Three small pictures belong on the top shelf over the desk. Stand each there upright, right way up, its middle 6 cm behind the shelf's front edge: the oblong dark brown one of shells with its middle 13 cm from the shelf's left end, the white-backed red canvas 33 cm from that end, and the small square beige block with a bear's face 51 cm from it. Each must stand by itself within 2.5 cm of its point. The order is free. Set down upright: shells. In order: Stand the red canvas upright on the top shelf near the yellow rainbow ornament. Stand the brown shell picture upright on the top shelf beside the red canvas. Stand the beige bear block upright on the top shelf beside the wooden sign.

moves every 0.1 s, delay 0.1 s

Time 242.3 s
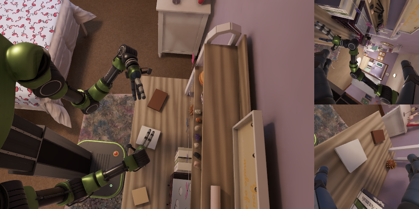C569 R480845321515568572546431556126t500405633i512592634m488593634e403786251 L479745352524539411524409467126t500588637i512413638m488413638e405787361

R501511499494483485500
R500511498494483485500
R500510498494482486500
R499510498494482486500
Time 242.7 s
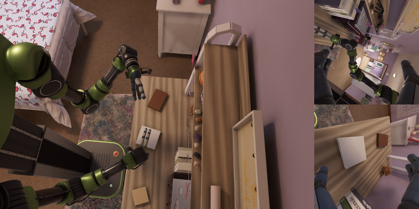C569 R480848321513571570520429568126t500405633i512592634m488593634e402786251 L479745352524539411524409467126t500588637i512413638m488413638e405787361

R500509498494482486500
R500510498494483486500
R500509499494483486500
R499509499494483486500
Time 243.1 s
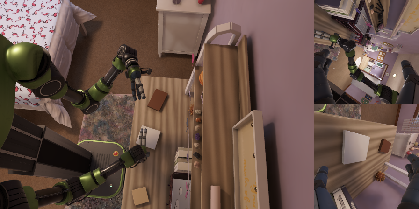C569 R480852321510574567492434574126t500405633i512592634m488593634e401787251 L479745352524539411524409467126t500588637i512413638m488413638e405787361

R499509498493482486500
R499509498493482486500
R499508498493482486500
R499508498493482487500
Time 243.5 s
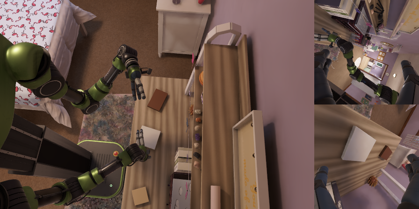C569 R480855320508577563464444574126t500405633i512592634m488593634e399787251 L479745352524539411524409467126t500588637i512413638m488413638e405787361

R499508498493482487500
R498508499493482487500
R498507499492482487500
R498507499492482487500
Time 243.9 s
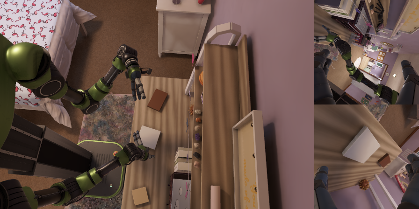C569 R480857320507582557440458568126t500405633i512592634m488593634e397787250 L479745352524539411524409467126t500588637i512413638m488413638e405787361

R499507499492482487500
R498507499492482487500
R498507499492482487500
R498508499492482488500
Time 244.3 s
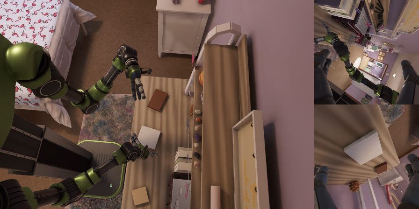C569 R480860320508586550420475555126t500405633i512592634m488593634e395788250 L479745352524539411524409467126t500588637i512413638m488413638e405787361

R498509501491482488500
R498510502491483488500
R498514504493485489500
R499518506494487491500
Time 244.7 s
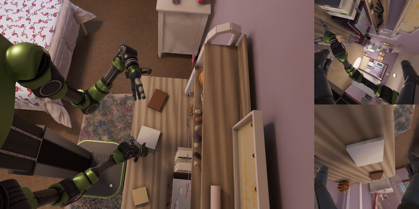C569 R480863320511590543408493538126t500405633i512592634m488593634e394788249 L479745352524539411524409467126t500588637i512413638m488413638e405787361

R500520508
R502518507498496498500
R501515505
R501511504
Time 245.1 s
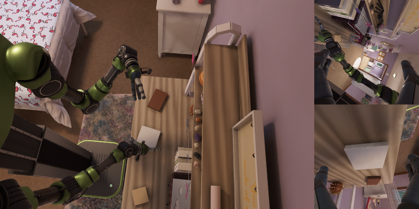C569 R480869323512591540404500529126t500405633i512592634m488593634e396787252 L479745352524539411524409467126t500588637i512413638m488413638e405787361

hold
hold
R499501500
hold
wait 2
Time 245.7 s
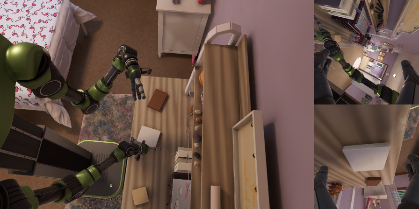C569 R480872324512591540404500529126t500405633i512592634m488593634e398787253 L479745352524539411524409467126t500588637i512413638m488413638e405787361

hold
L498501498
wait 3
R500501503501501499500
R501503507
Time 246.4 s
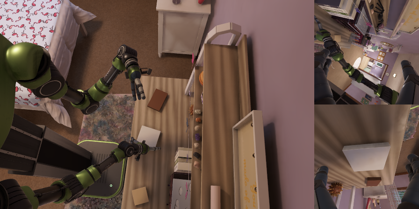C569 R480872324512591540404500529126t500405633i512592634m488593634e398787253 L479746351524539411524409467126t500588637i512413638m488413638e405787361

R501506511
R501511513500501500500
R502518513500501500500
R503523513
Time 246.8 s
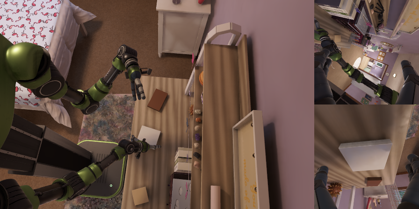C569 R481875328513591540405500530126t500405633i512592634m488593634e402785258 L479746351524539411524409467126t500588637i512413638m488413638e405787361

R503524511
R502522509
R501517506
R500512504
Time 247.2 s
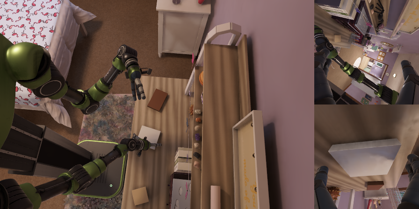C569 R482882332513590541405500530126t500405633i512592634m488593634e407783264 L479746351524539411524409467126t500588637i512413638m488413638e405787361

R500507502
hold
hold
hold
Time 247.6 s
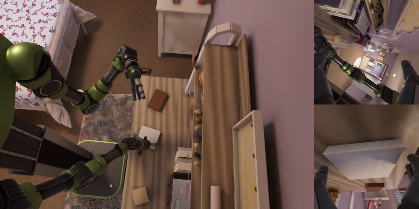C569 R482884333513590541405500530126t500405633i512592634m488593634e410781267 L479746351524539411524409467126t500588637i512413638m488413638e405787361

hold
hold
R500502500
hold
R500502500
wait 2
Rt500503503i500495504m500495504
Rt500504503
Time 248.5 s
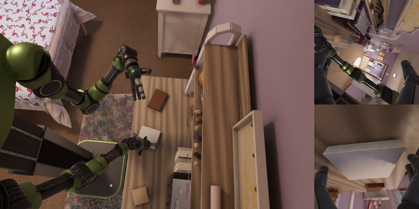C569 R482884333513590540405500530126t500405633i512592634m488593634e410781268 L479746351524539411524409467126t500588637i512413638m488413638e405787361

Rt500503502i500495504
Rt500503502i500495504m500494504
Rt500507505i500495504m500494504
Ri500494504m500495504
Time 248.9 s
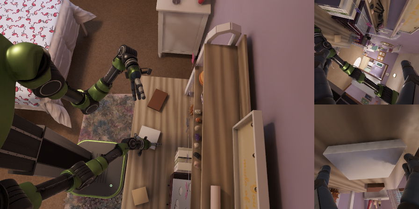C569 R482884333513590540405500530126t500409636i512587639m488587638e410781268 L479746351524539411524409467126t500588637i512413638m488413638e405787361

Rt500507504i500493504m500495503
Rt500507504i500493504m500494503
Ri500494503m500494503
Rt500504503i500495503
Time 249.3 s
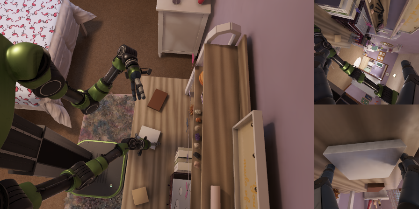C569 R482884333513591540405500530126t500417641i512580644m488581643e410781268 L479746351524539411524409467126t500588637i512413638m488413638e405787361

Rt500504502i500495502m500497502
Rt500499500i500495501m500497502
Rt500499499i500499500m500497502
Ri500501499m500496501
Ri500502500m500495501
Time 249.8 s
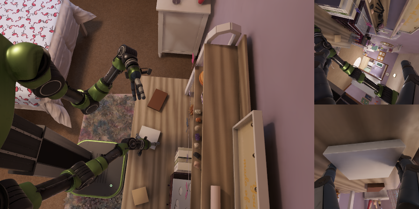C569 R482884333513591540405500530126t500419643i512574646m488575646e410781268 L479746351524539411524409467126t500588637i512413638m488413638e405787361

Rm500494500
Rt500503501i500494502m500497501
Rt500510504i500488503m500494502
Rt500516506i500485504m500490504
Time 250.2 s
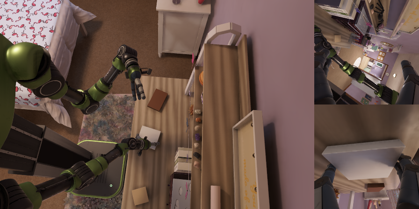C569 R482884333513591540405500530126t500420642i512573646m488571646e410781268 L479746351524539411524409467126t500588637i512413638m488413638e405787361

Rt500516506i500487504m500487504
Rt500520508i500483503m500483503
Rt500518507
hold
